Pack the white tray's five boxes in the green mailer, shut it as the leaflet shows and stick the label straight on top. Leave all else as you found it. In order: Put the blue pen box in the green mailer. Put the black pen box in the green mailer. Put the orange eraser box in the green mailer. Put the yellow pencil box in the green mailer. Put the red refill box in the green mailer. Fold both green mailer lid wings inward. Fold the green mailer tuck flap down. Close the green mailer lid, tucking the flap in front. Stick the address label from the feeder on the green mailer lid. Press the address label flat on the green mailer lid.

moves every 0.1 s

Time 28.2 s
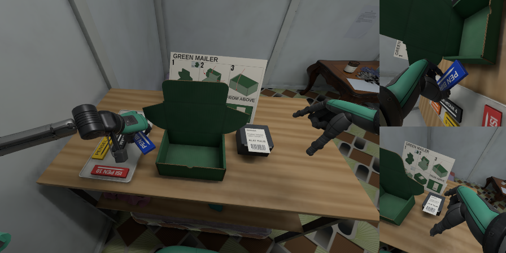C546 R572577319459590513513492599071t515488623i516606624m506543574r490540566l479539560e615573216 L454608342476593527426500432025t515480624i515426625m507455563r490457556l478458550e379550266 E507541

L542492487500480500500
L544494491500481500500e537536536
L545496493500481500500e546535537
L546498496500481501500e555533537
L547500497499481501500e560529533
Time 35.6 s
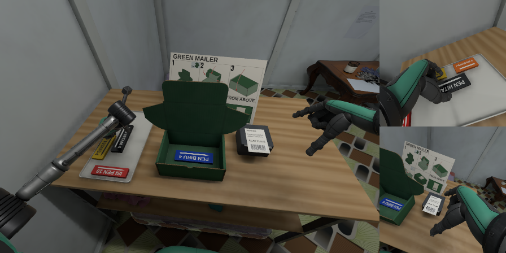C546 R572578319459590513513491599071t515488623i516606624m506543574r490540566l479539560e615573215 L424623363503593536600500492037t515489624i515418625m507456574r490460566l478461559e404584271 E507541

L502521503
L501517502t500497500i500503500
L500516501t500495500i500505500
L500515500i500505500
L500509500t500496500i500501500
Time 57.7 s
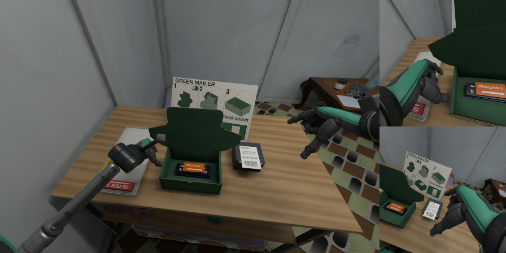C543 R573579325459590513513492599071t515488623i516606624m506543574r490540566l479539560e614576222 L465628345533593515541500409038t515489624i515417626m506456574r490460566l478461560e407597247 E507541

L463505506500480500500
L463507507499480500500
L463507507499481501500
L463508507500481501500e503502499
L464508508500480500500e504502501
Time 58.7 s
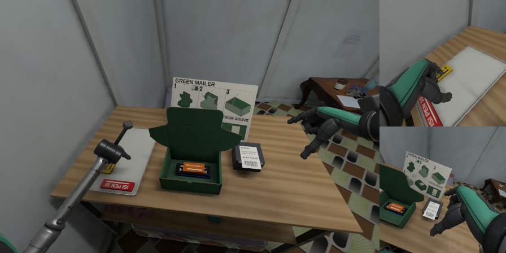C543 R573579325459590513513492599071t515488623i516606624m506543574r490540566l479539560e614576222 L425637354515593533591499459038t515490624i515417626m506456574r490460566l478461560e414600247 E507541

L465510509500481501500
L467510508500483501500
L472508507500485500500
L482505504500489501500
L493502501
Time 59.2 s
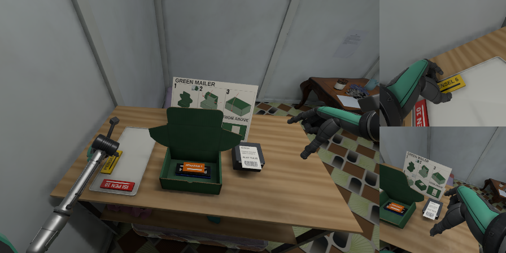C543 R573579325459590513514492599071t515488623i516606624m506543574r490540566l479539560e614576222 L409641358505593536599500487038t515490624i515417626m506456574r490460566l478461560e417601253 E507541

hold
L500499500
hold
hold
L500511501
L500522501500501500500
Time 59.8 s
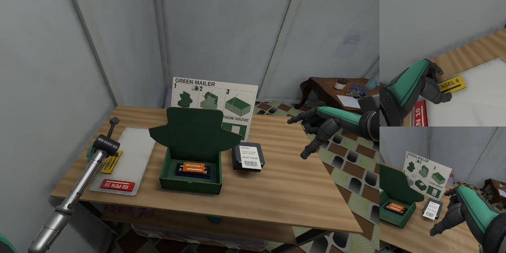C543 R573579325459590513513492599071t515488623i516606624m506543574r490540566l479539560e614576222 L408643359504593536599501488038t515490624i515417626m506456574r490460566l478461560e418601254 E507541

L501524501
L502519500
L504511499
L506505499t500496500i500502500
L507506499t500494500i500505500
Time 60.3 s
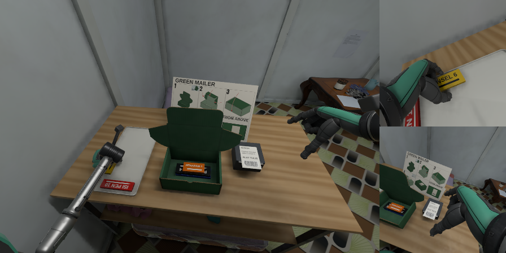C543 R573579325459590513513492599071t515488623i516606624m506543574r490540566l479539560e614576222 L410652359504593536599501487037t515489624i515417626m506456574r490460566l478461560e420602253 E507541

L506509499
L504508499t500496500i500499500
Lt500497500
Lt500497500
Lt500497500
Lt500496500
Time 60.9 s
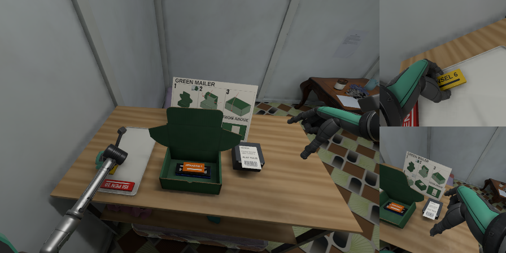C543 R573579325459590513513492599071t515488623i516606624m506543574r490540566l479539560e614576222 L412654359505593536599500487030t516482624i515417626m506456574r490460566l478461560e421602254 E507541

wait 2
Lt500496500
Lt499496500
hold
Lt499496500
hold
Lt499496500
Lt499496500
Lt499496500
Lt499495500
hold
Lt499495500
Lt499494499
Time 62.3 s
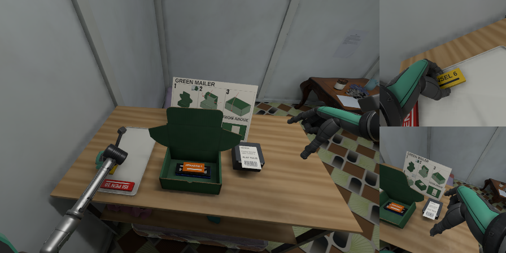C543 R573579325459590513513492599071t515488623i516606624m506543574r490540566l479539560e614576222 L412654359505593536599500487025t516477625i515417626m506456574r490460566l478461560e421602254 E507541

L499501500t499494499e496498501
L499500500t499494498i500506500m500500499
L498499500t500488497i501515499m500500497r500500497l501500498
Lt501482494i502522497
Lt501481494m500500497r500500497l501500497
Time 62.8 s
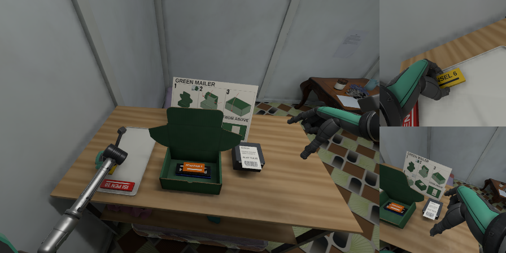C543 R573579325459590513513492599071t515488623i516606624m506543574r490540566l479539560e614576222 L412654358504593536599500487021t516474624i515418626m506456572r490460564l479461558e420602254 E507541

Lt501480494i501521497m500500497r500500497
Li501520497m500500497r500500497l500500498
L500499500m500500497r500500497l500500498
L500495500
L500487500m500500497r500499497l500499498
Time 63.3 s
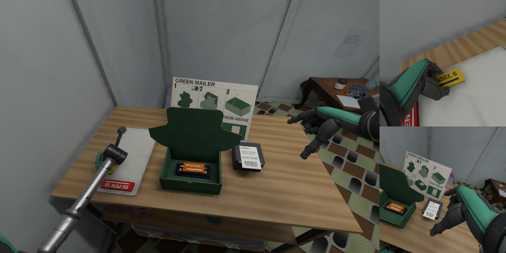C543 R573579325459590513513492599071t515488623i516606624m506543574r490540566l479539560e614576222 L412653358504593536599501487021t516473624i515419625m506456568r490460560l479460555e420602254 E507541

L500482500500501500500
L500480499500503500500t502481495m501500497r500499498l500499498
L503475498500507500500
L507468496500513500500m500499498r499499498l500499498
L515467492500517499500
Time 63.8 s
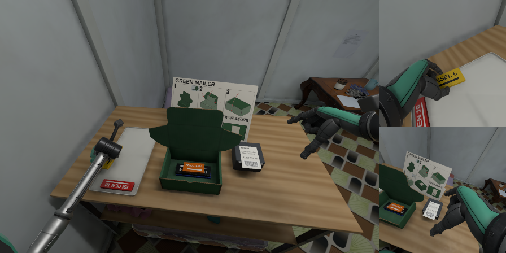C543 R573579325459590513513492599071t515488623i516606624m506543574r490540566l479539560e614576222 L413640358508593535597501477021t516474624i515419625m507456564r490459557l478459552e416601251 E507541

L524471488500518500500e483494485
L532478485500519500500m500499499r500498499e485495485
L537485485500519500500e489496486
L539490486500519500500
L540493487500520499500
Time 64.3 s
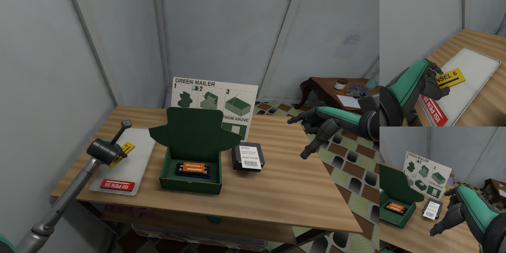C543 R573579325459590513513492599071t515488623i516606624m506543574r490540566l479539560e614576222 L431629350519593530583501445022t516474624i515419625m506455563r490457556l478458551e409598243 E507541

L541495488499520499500
L542496489500519500500
L543496491500519500500e497498502
L543497492500519499500e497498506
L543497494500519499500
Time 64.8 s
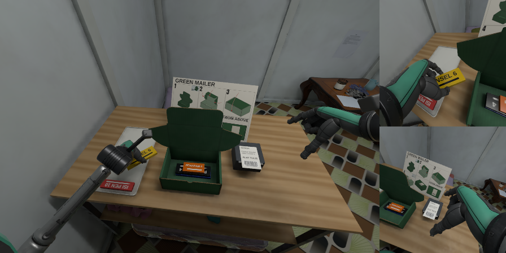C543 R573579325459590513513492599071t515488623i516606624m506543574r490540566l479539560e614576222 L454627344529593521558500419022t516474624i515419625m506455563r490457556l478458551e407597243 E507541

L543498496500520500500
L544497498500520500500
L544498499500519499500
L544498500500519499500
L544498501500519499500
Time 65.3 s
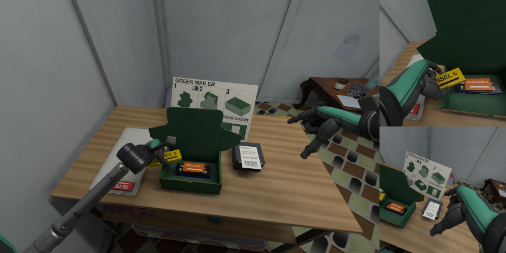C543 R573579325459590513513492599071t515488623i516606624m506543574r490540566l479539560e614576222 L478626342534594509526500403022t516474624i515419625m506455563r490457556l478458551e411599251 E507541

L544499503500519499500
L544500506500519499500
L540500507500518500500e514498526
L534500507500515500500e512497523
L522501505500510499500
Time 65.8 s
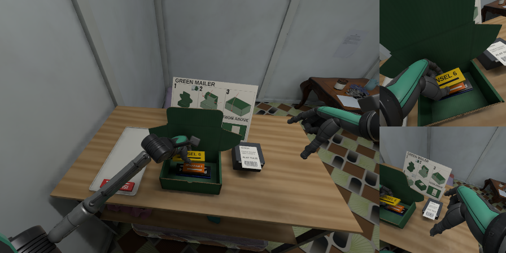C543 R573579325459590513514492599071t515488623i516606624m506543574r490540566l479539560e614576222 L498627344535594498495500400022t516474624i515419625m506455563r490457556l478458551e419599263 E507541

L509500502
hold
hold
L500500500
hold
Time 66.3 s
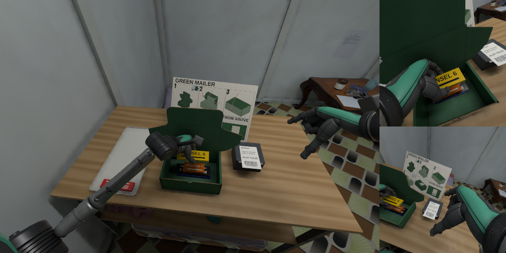C543 R573579325459590513513492599071t515488623i516606624m506543574r490540566l479539560e614576222 L503627344536593496489500401022t516474624i515419625m506455563r490457556l478458551e421598265 E507541

L500504500
L499517500
L499529499
L500533499
L500530500
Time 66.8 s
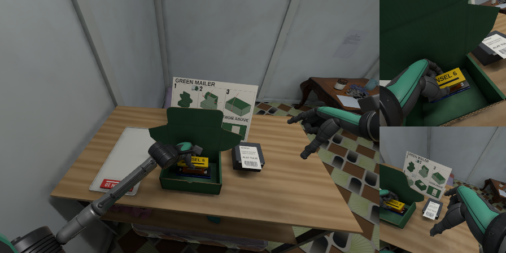C543 R573579325459590513513492599071t515488623i516606624m506543574r490540566l479539560e614576222 L503639344536593496489500401022t516474624i515419625m506455563r490457556l478458551e421600262 E507541

L500524500
L500516500t501487497i502514499
L500507500t500496499i500504500
Lt500501500i500499500
Lt500501500i499499500
Lt500502500i500498500
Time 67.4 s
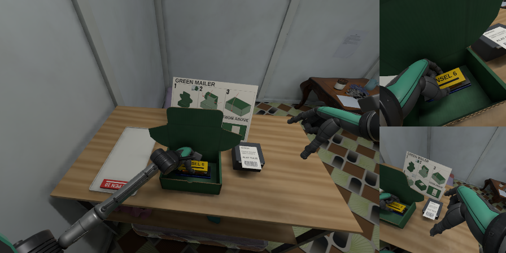C543 R573579325459590513513492599071t515488623i516606624m506543574r490540566l479539560e614576222 L503645344536593496489500401025t516476624i515417625m506455563r490457556l478458551e422601261 E507541

Lt500502500i500498500
Lt500508500i500495500m500501502r500501502l500501501
Lt500511500i501496500m500502506r500502504
Li500499500m500502507r500501503l501502505
Li500503500m500501507r500501506l501501503
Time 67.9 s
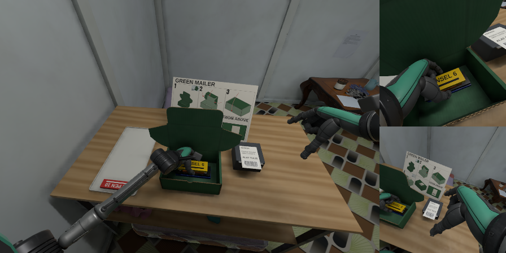C543 R573579325459590513513492599071t515488623i516606624m506543574r490540566l479539560e614576222 L503645344536593496489500401036t516486625i515412626m506457568r490459559l478460553e422601261 E507541

Li500504500m500500506r500501505l501502504
Lt499501500i500505500r500500504l501501503
Lr500500502
Lr500500502l500500502
hold
